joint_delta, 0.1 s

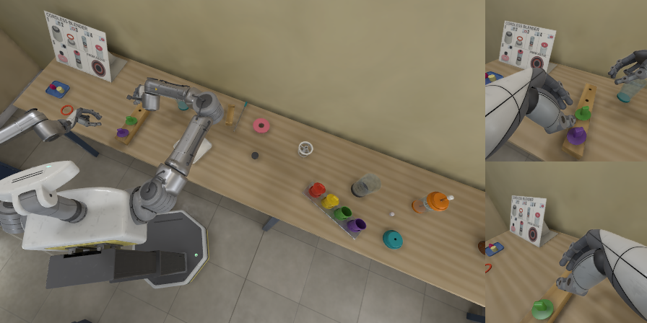R joints 83 54 -88 95 -129 31 -72, 703 -44 223, 10 63 -77, 99 -16 0, 23, tips 15 31 134, 25 70 136, 7 70 135, -11 44 71. L joints 53 69 -56 116 -128 41 -89, 595 139 223, 9 -64 -77, -99 -13 0, 20, tips 16 -33 134, 25 -69 135, 7 -69 135, -11 -43 71. Torso joints 834. Base. Camera -143 -478 1365, 35 -7 -93, -12 -99 2

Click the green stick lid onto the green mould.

R499503500501500498500501t500500499i500501500m500499500r500500500 L501498501502497505503500t500501500i500500500m500500500r500500499 B501514511
